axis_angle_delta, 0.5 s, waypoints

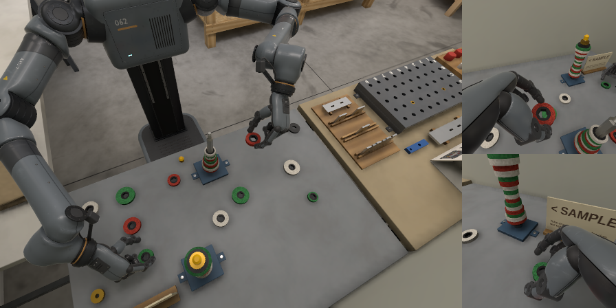R 707 -251 845, -18 55 -82, 98 19 -9, 33, tips 16 12 124, 27 80 125, 6 43 75, -13 40 66. L 589 158 1010, -9 -56 -82, -100 3 9, 24, tips 16 -19 123, 26 -74 125, 6 -45 65, -14 -43 57. Camera 873 -102 1555, -42 27 -87, 45 89 6

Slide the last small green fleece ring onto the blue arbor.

right position: 0.8 -1.6 -0.8; rotation: -0.04 -0.03 -1.00 2.8; gripper: 3.3; thumb: 0.0 0.0 0.0; index: 0.0 0.0 0.0; middle: 0.0 0.0 0.0; ring: 0.0 0.0 0.0
left position: -4.1 -8.0 5.4; rotation: -0.04 -0.02 -1.00 7.6; gripper: 0.9; thumb: 0.1 -0.6 -0.1; index: -0.1 0.7 -0.1; middle: 0.0 0.0 0.0; ring: 0.0 0.0 0.0
